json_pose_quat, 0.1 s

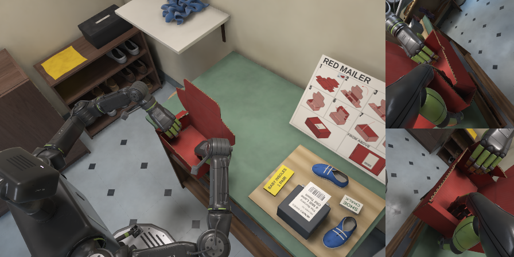R 527 -102 21, 9 -8 -99, 1 100 -8, 53, tips 15 14 124, 21 83 125, 4 81 125, -13 81 121, -27 83 110. L 506 110 51, 19 4 -98, 3 100 4, 45, tips 15 -7 123, 21 -65 123, 4 -70 124, -13 -70 122, -27 -76 109. Base. Camera 222 -609 1025, 30 53 -79, 74 -66 -17
{"right": {"position": [0.527, -0.102, 0.021], "rotation": [0.043, 0.002, 0.998, -0.038], "gripper": 0.053, "thumb": [0.015, 0.014, 0.124], "index": [0.021, 0.083, 0.125], "middle": [0.004, 0.081, 0.125], "ring": [-0.013, 0.081, 0.121], "little": [-0.027, 0.083, 0.110]}, "left": {"position": [0.506, 0.110, 0.051], "rotation": [0.095, 0.016, 0.995, 0.020], "gripper": 0.045, "thumb": [0.015, -0.007, 0.123], "index": [0.021, -0.065, 0.123], "middle": [0.004, -0.070, 0.124], "ring": [-0.013, -0.070, 0.122], "little": [-0.027, -0.076, 0.109]}, "base": [0.000, 0.000, 0.000]}

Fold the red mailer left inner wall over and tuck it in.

{"right": {"position": [0.526, -0.101, 0.008], "rotation": [0.039, -0.001, 0.998, -0.051], "gripper": 0.061, "index": [0.024, 0.097, 0.125], "little": [-0.027, 0.083, 0.109]}, "left": {"position": [0.510, 0.110, 0.038], "rotation": [0.087, 0.007, 0.996, 0.007], "gripper": 0.029, "thumb": [0.017, -0.037, 0.120], "index": [0.021, -0.063, 0.124], "middle": [0.004, -0.069, 0.123], "little": [-0.028, -0.074, 0.109]}}
